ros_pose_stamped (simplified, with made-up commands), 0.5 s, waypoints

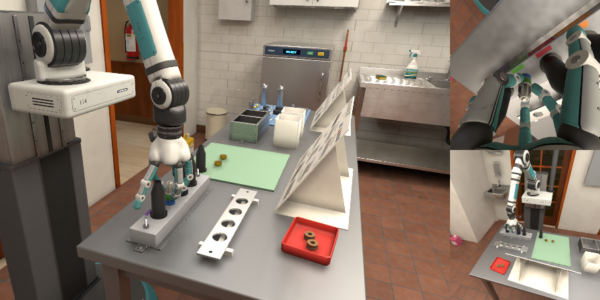R 468 -116 934, -1 -2 -100, 100 1 -1, 22, tips 0 -18 147, 98 -32 141, 11 15 147, -12 17 147, -98 -32 141. Base. Camera 837 -796 1348, -29 89 -36, 94 33 4
pose: {position: {x: 0.4679, y: -0.1156, z: 0.9340}, orientation: {x: 0.704, y: 0.710, z: -0.011, w: 0.003}}
gripper: {position: 0.0220}
thumb: {thumb_x: 0.0000, thumb_y: -0.0176, thumb_z: 0.1469}
index: {index_x: 0.0975, index_y: -0.0317, index_z: 0.1408}
middle: {middle_x: 0.0111, middle_y: 0.0154, middle_z: 0.1468}
ring: {ring_x: -0.0118, ring_y: 0.0166, ring_z: 0.1467}
little: {little_x: -0.0978, little_y: -0.0322, little_z: 0.1406}
base: {forward: 0.0000, left: 0.0000, turn_left: 0.000}

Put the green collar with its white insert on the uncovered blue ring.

pose: {position: {x: 0.4679, y: -0.1155, z: 0.9336}, orientation: {x: 0.704, y: 0.710, z: -0.011, w: 0.003}}
gripper: {position: 0.0346}
thumb: {thumb_x: 0.0000, thumb_y: -0.0256, thumb_z: 0.1470}
index: {index_x: 0.1025, index_y: -0.0337, index_z: 0.1378}
middle: {middle_x: 0.0157, middle_y: 0.0213, middle_z: 0.1468}
ring: {ring_x: -0.0166, ring_y: 0.0223, ring_z: 0.1468}
little: {little_x: -0.1028, little_y: -0.0332, little_z: 0.1376}
base: {forward: 0.0001, left: 0.0004, turn_left: 0.000}
